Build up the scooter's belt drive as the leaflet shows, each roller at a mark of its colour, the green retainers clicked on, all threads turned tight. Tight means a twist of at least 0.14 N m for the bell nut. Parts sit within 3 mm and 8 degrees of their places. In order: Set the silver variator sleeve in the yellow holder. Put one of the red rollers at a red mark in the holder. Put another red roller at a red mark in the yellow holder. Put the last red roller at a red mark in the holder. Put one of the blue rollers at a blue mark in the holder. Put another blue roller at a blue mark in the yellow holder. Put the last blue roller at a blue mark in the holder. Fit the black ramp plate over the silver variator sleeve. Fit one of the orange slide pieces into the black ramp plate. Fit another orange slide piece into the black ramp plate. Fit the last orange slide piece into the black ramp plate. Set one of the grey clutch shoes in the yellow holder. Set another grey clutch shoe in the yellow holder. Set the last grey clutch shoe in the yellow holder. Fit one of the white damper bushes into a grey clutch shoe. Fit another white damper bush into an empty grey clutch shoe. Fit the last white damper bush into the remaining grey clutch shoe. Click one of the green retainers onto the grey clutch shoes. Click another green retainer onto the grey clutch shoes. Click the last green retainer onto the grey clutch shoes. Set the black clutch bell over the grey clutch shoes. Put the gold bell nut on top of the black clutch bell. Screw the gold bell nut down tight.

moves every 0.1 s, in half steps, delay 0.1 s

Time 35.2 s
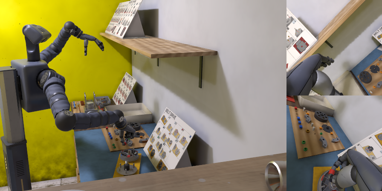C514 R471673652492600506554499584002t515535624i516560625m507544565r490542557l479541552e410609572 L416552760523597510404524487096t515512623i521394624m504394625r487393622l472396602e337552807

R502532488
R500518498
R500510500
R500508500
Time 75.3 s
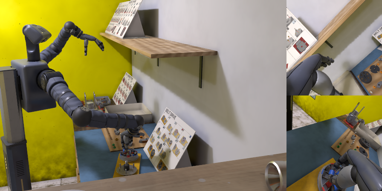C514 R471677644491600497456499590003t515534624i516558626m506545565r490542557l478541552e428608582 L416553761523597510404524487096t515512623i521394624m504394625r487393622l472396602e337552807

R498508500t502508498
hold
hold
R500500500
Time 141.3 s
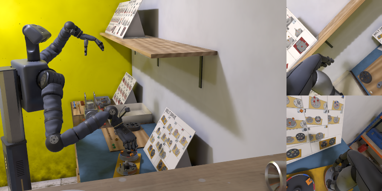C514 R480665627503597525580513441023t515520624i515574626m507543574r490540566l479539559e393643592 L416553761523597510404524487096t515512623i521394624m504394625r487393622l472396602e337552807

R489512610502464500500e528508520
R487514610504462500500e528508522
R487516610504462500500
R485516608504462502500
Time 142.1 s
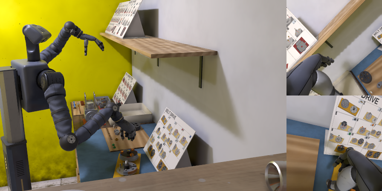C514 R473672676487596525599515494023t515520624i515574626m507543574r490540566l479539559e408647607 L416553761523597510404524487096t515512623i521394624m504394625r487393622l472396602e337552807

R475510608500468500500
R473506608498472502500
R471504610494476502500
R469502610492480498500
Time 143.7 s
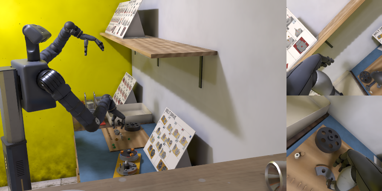C514 R452682746485599496595516527023t515520624i515574626m507543574r490540566l479539559e423645662 L416553761523597510404524487096t515512623i521394624m504394625r487393622l472396602e337552807

R500518506
R498534512
R498534510
R500526504
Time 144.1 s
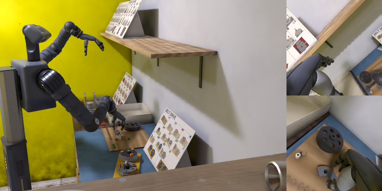C514 R452686747485599496595516527023t515520624i515574626m507543574r490540566l479539559e421646663 L416553761523597510404524487096t515512623i521394624m504394625r487393622l472396602e337552807

R500514498500502500500
hold
hold
R500502500t500505500i500494500
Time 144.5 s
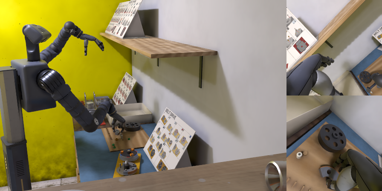C514 R452689747485599496595516526023t515520624i515573626m507543574r490540566l479539559e421646663 L416553761523597510404524487096t515512623i521394624m504394625r487393622l472396602e337552807

Ri500493500
Rt500505500i500493500
Rt500505500i501493500
Rt500499500i501493500
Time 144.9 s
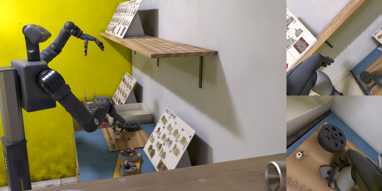C514 R452689747485599496595516526015t515525625i515567626m507543574r490540566l479539559e421646663 L416553761523597510404524487096t515512623i521394624m504394625r487393622l472396602e337552807

Rt500501500i500496499
Rt500506499i500493498m500500499r500500499l500500499
Rt501513497i501491497m500500497r500500497l501500497
Rt501514497i502489497
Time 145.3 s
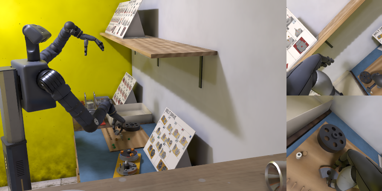C514 R452689747485599496595516526014t515524625i515564626m507543574r490540566l479539559e421646663 L416553761523597510404524487096t515512623i521394624m504394625r487393622l472396602e337552807

Rm500500497r500500497l501501497
Rt501514497i502488497m500500497r500500497l501500497
Rm500500497r500500497l500500498
Rt501513497m500500497r500500497l500500498
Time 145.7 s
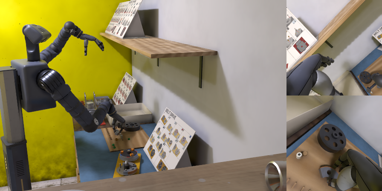C514 R452689747485599496595516526013t515526625i516564626m507543570r490540562l479539555e421646663 L416553761523597510404524487096t515512623i521394624m504394625r487393622l472396602e337552807

R500496500
R500478498500498500500m500500497r500501497l500501498
R502454494500494500500
R508430476500482500500m500500497l500501498
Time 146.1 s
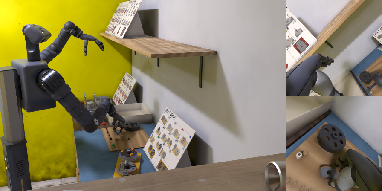C514 R452686747485599496595516527012t515526625i516564626m507543567r491540558l479540553e422645663 L416553761523597510404524487096t515512623i521394624m504394625r487393622l472396602e337552807

R512416456502468502500m500500497r499501499e544484450
R515416438502456504500e551478430
R517422426500446504500e549474418
R517432420500442502500m500502499r500501499l500501499e543470412
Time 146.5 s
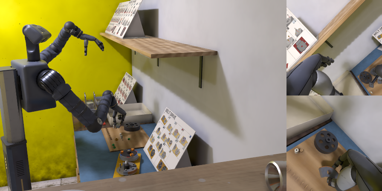C514 R455669736485599492584516551012t515526625i515564626m507543563r490541557l478541551e432641649 L416553761523597510404524487096t515512623i521394624m504394625r487393622l472396602e337552807

R515442418500442502500e537466408
R513450416500442502500
R511456416500442502500
R511462412500442502500
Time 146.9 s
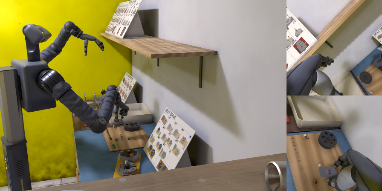C514 R459657718490599487555517582013t515526624i515564626m507545563r490542556l478542551e439634629 L416553761523597510404524487096t515512623i521394624m504394625r487393622l472396602e337552807

R509466408500442502500
R505472404500442500500
R503478398502442500500
R499488392502442500500
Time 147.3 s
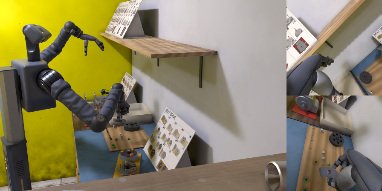C514 R461650698497599484514516598013t515526624i515564626m507545563r490542556l478542551e439623607 L416553761523597510404524487096t515512623i521394624m504394625r487393622l472396602e337552807

R495496388502444500500
R495504386504444500500e465438408
R495512386504442500500
R495518388502442500500
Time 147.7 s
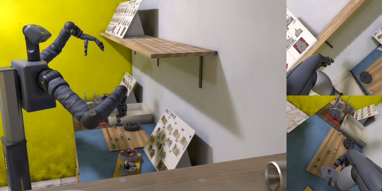C514 R460650673504599487472514595013t515526624i515564626m507545563r490542556l478542551e432609586 L416553760523597510404524487096t515512623i521394624m504394625r487393622l472396602e337552807

R495522392502442500500
R497524398502442500500e474452462
R501524402500442500500e478478476
R503524402498444500500
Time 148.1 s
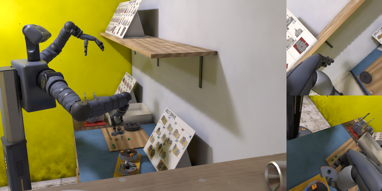C514 R460654651510599493434512574013t515526624i515564626m507545563r490542556l478542551e426598577 L416552761523597510404524487096t515512623i521394624m504394625r487393622l472396602e337552807

R505526404498444500500
R505528408498442500500
R505530410496442498500
R507534410496442498500
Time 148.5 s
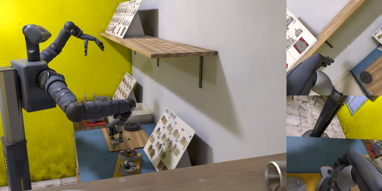C514 R462660631513599498409513539013t515526624i515564626m507545563r490542556l478542551e422599574 L416553761523597510404524487096t515512623i521394624m504394625r487393622l472396602e337552807

R507538412496444498500
R507546420496448498500t502513497i501487496r500501499
R507552432496456498500
R506550454496470498500e502494500
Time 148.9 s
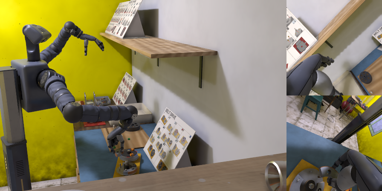C514 R463669614514599502401514500013t516526625i515564626m507545563r490543556l478542550e420599573 L416553760523597510404524487096t515512623i521394624m504394625r487393622l472396602e337552807

R502542474498484498500e506496502
R500526490
R498514498500498500500
R500508500
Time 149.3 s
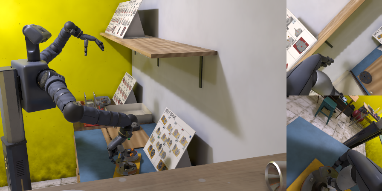C514 R464677609515599503402515489013t516526625i515564626m507545563r490543555l478542550e421598574 L416553761523597510404524487096t515512623i521394624m504394625r487393622l472396602e337552807

R500506500
R498504500
hold
hold
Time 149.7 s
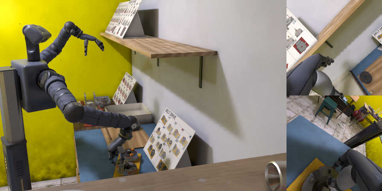C514 R464678609515599503402515489013t516526625i515564626m507545563r490543555l478542550e421599574 L416553760523597510404524487096t515512623i521394624m504394625r487393622l472396602e337552807

hold
R500498500500498500500t500512497i502487496
R502500500500496502500
R502500500498496502500
R500500500498494502500
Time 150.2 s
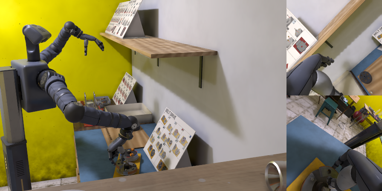C514 R464679609514599503402514487013t516526625i515564626m507545563r490543555l478542550e422599574 L416553760523597510404524487096t515512623i521394624m504394625r487393622l472396602e337552807

R500500500500494502500
R500500500500496502500
R500502500500498500500
R500506502500498500500
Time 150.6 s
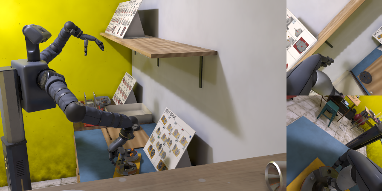C514 R464679609513599503402513483013t516526625i515564626m507545563r490543555l478542550e423599575 L416553761523597510404524487096t515512623i521394624m504394625r487393622l472396602e337552807

R500510502
R500512500
hold
hold
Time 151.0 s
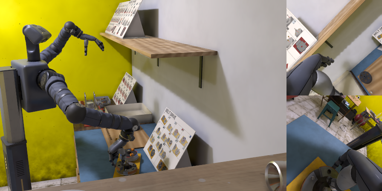C514 R464681609512599503402513483013t516526625i515564626m507545563r490543555l478542550e423601576 L416553761523597510404524487096t515512623i521394624m504394625r487393622l472396602e337552807

hold
Rt499512497
Rt499509498i502490497
R500500500t500503499i501497499
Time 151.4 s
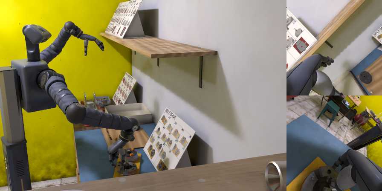C514 R464681609512599503402513483013t516526625i515564626m507545563r490543555l478542550e423601576 L416553761523597510404524487096t515512623i521394624m504394625r487393622l472396602e337552807

R498500500t501499500i500501500
Rt500498500i499502500
Rt500497500i499503500
Ri500506500m500499503r500498502l500499502
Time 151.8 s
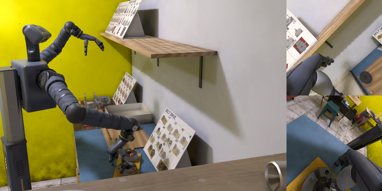C514 R464681609512599503402513483017t516524625i515566626m507545563r490543555l478542550e423601576 L416553761523597510404524487096t515512623i521394624m504394625r487393622l472396602e337552807

Rt499499500i500504500r500499503l500499503
Rm499498507r500498507l501498506
Rm499499507
Rm500500503l500500503
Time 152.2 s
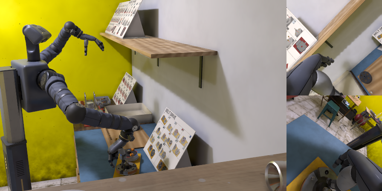C514 R464681609512599503402513483018t515523625i515570626m506543569r490540562l479540556e423601576 L416553761523597510404524487096t515512623i521394624m504394625r487393622l472396602e337552807

Rm500500502r500500502l500500502
Rm500500502r500500502
Rt500501500r500500502l501499502
Rm500500502r500500502
Rm500500502
R500496500t500504500i500496500m500501502l500500501
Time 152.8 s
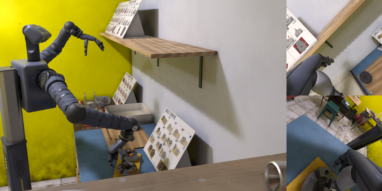C514 R464681609512599503402513483018t515524625i515571626m506543573r490540565l479539559e423601576 L416553761523597510404524487096t515512623i521394624m504394625r487393622l472396602e337552807

R500478500t500505499i501493499m500501501
R498458504500504500500t500503500i500496500
R494444522500518500500i500499500m500500501
R492440540500532502500
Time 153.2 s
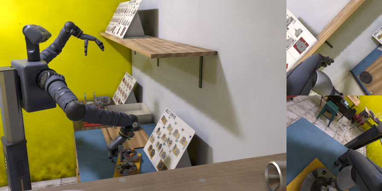C514 R464673611513599503402513489012t515528624i515566626m506544574r490540566l479539559e423596574 L416553761523597510404524487096t515512623i521394624m504394625r487393622l472396602e337552807

R489458556500544504500
R489482568500554504500
R489500572502556504500
R489508576502556504500
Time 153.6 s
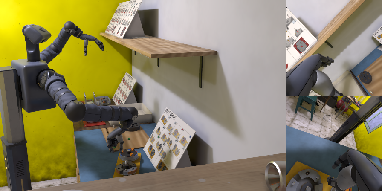C514 R461668624510599498404511526012t515528624i515566626m506543575r490540566l479539559e423599575 L416553761523597510404524487096t515512623i521394624m504394625r487393622l472396602e337552807

R489510578502558504500
R491510582502558502500
R493506588502556502500
R495500594502556502500
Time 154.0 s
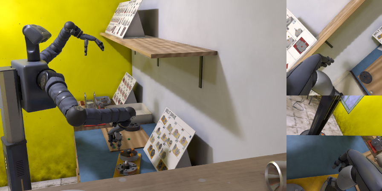C514 R459670642506600495423508564012t515528624i515566626m506543575r490540566l479539559e423607578 L416553760523597510404524487096t515512623i521394624m504394625r487393622l472396602e337552807

R497494602502558502500
R499490608502558500500
R501486610502556500500
R503484612504556500500
